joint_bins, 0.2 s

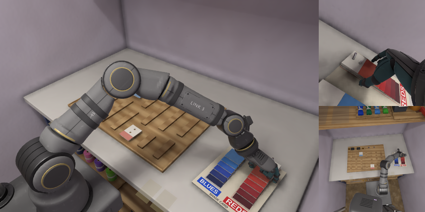R joints 4 55 -44 83 10 25 69, 502 -379 33, 26 -4 -96, -12 -99 1, 43, tips 13 1 105, 12 77 106, 6 36 58. Torso joints 513. Base. Camera -24 -442 651, 58 53 -62, 65 -76 -4

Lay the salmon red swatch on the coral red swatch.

127 125 127 129 127 130 128 138 128 128 128 128 128 128 128 128 129 128 128 128 128
